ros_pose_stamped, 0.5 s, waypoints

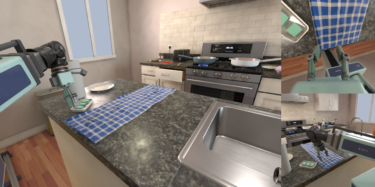R 396 271 991, 6 -31 -95, 15 -94 32, 50. Base. Camera 283 -311 1232, 61 70 -37, 75 -66 -3
pose: {position: {x: 0.3962, y: 0.2713, z: 0.9915}, orientation: {x: 0.984, y: 0.082, z: 0.018, w: 0.159}}
gripper: {position: 0.0504}
base: {forward: 0.0000, left: 0.0000, turn_left: 0.000}

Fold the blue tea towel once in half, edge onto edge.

pose: {position: {x: 0.4457, y: 0.2419, z: 1.0533}, orientation: {x: 0.997, y: 0.083, z: 0.001, w: 0.000}}
